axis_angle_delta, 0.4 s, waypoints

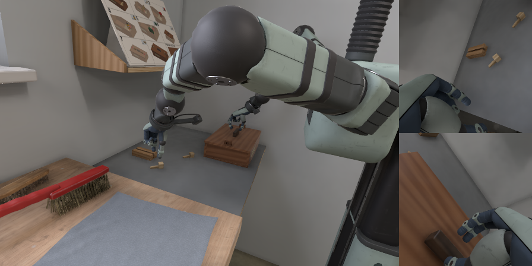R 410 -389 929, 1 -6 -100, 100 -2 1, 32, tips 12 17 104, 20 62 105, 5 62 105, -8 34 55. L 526 165 972, 1 0 -100, -82 58 -1, 20, tips 13 -17 104, 13 -62 105, 5 -36 62, -8 -34 56. Base. Camera 192 710 1259, 33 -89 -32, -92 -38 10

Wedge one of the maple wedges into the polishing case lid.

right position: 4.4 9.6 3.6; rotation: 0.82 0.37 0.43 3.2; thumb: 0.0 0.0 0.0; index: 0.0 0.0 0.0; middle: 0.0 0.0 0.0; ring: 0.0 0.0 0.0
left position: 0.0 0.2 0.0; gripper: 2.0; thumb: 0.0 0.0 0.0; index: -0.1 -0.1 0.0; middle: 0.0 0.0 -0.1; ring: 0.0 0.0 0.0
base: 0.0 0.0 0.0
